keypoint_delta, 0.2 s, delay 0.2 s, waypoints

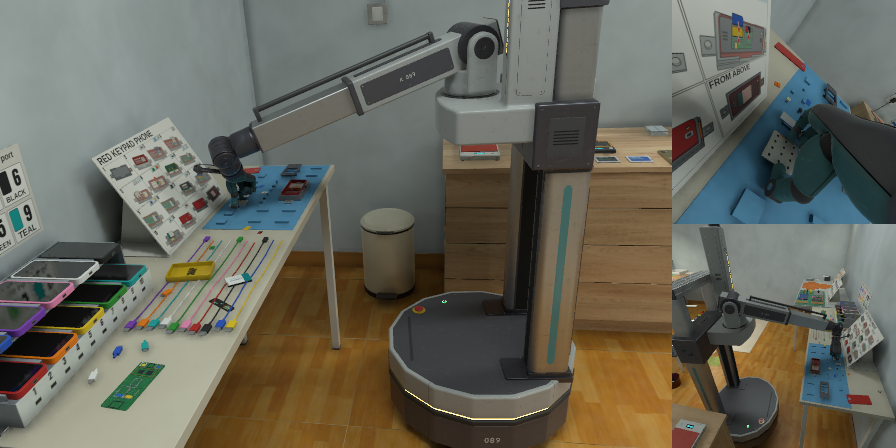R -339 619 1598, 0 100 0, 15 0 99, 15, tips 17 22 105, 17 73 105, 7 32 73, -8 29 66, -17 31 59. Base. Camera 1405, -3 40 91, 100 7 0

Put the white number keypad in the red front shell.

R501497500501499514497499486t500503499i500498499m500500500r500500498l501500501 B501500500
